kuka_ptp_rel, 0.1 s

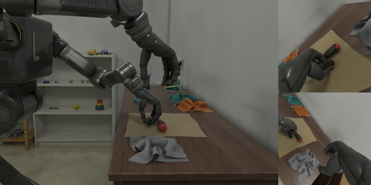R joints 113 65 -105 99 -86 55 -172, 529 -307 1021, 1 0 -100, 90 44 1, 46, tips 15 16 124, 21 77 125, 4 78 126, -12 77 122, -28 80 109. L joints 55 6 -64 85 17 -85 60, 532 -45 823, 0 0 -100, -100 5 0, 17, tips 15 -28 124, 21 -61 126, 4 -59 125, -13 -56 122, -27 -56 109. Torso joints 277. Base. Camera 469 -941 1108, 2 98 -18, 100 -2 1

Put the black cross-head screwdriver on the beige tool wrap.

R: PTP_REL {A1 -0.03, A2 -0.04, A3 0.00, A4 -0.08, A5 0.03, A6 -0.01, A7 -0.04}
R: GRIP(46.3)
L: PTP_REL {A1 -0.06, A2 -0.01, A3 -0.02, A4 -0.18, A5 -0.04, A6 0.18, A7 -0.02}
L: GRIP(1.8)
